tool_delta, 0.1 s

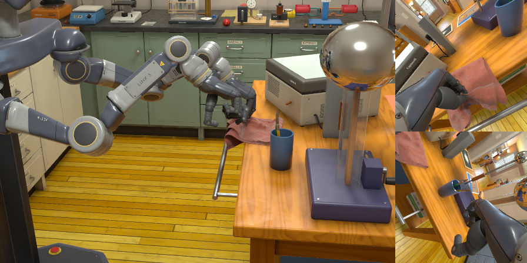R 66 524 1222, 8 94 -34, 97 0 25, 28, tips 16 17 107, 16 77 108, 6 43 74, -10 40 66, -22 39 59. L 136 637 1561, 1 100 0, -99 1 16, 0, tips 15 -39 125, 22 -52 126, 3 -49 126, -13 -47 122, -28 -49 109. Camera 1463, -1 40 92, 100 2 0

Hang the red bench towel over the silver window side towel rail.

R500500500500500500501t500500500i500500500m499500500r500500500l500500500 L487538501503500500501t504461479i496523488m502512493r500500500l500500500
